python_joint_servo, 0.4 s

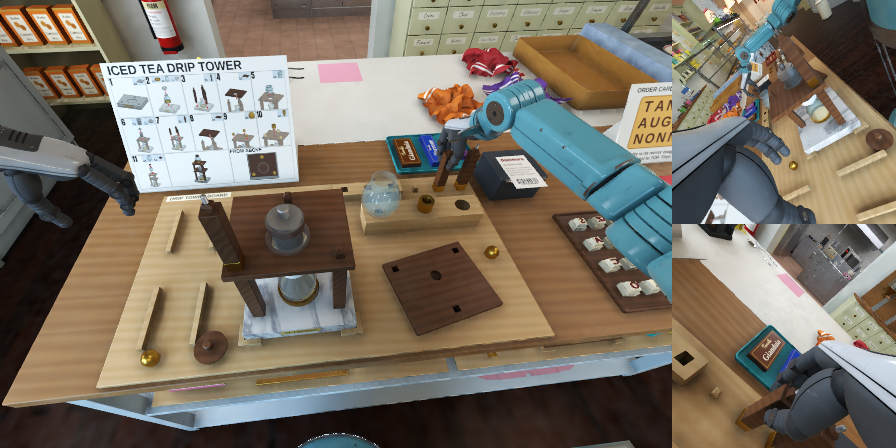R joints 71 35 -55 59 51 -57 18, 692 -325 864, -1 0 -100, 100 2 -1, 16, tips 15 31 124, 24 61 125, 6 62 125. L joints 80 69 -60 101 112 -77 -46, 469 304 1003, 0 0 -100, -26 96 0, 66, tips 15 -6 124, 24 -87 125, 6 -87 125. Torso joints 269. Base. Camera 159 -7 1318, 63 -6 -78, -10 -100 0
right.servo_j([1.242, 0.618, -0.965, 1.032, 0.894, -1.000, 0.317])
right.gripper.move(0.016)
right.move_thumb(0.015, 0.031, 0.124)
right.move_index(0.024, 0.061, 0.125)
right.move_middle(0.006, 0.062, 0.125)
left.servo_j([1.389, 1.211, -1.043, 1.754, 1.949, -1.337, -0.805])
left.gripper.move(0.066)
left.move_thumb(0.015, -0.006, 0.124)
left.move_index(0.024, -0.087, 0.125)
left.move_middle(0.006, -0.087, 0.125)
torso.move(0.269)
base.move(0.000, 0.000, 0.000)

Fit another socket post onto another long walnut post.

right.servo_j([1.285, 0.640, -0.946, 1.085, 0.914, -1.075, 0.305])
right.gripper.move(0.001)
right.move_thumb(0.018, 0.054, 0.115)
right.move_index(0.022, 0.048, 0.120)
right.move_middle(0.005, 0.051, 0.120)
left.move_thumb(0.015, -0.005, 0.124)
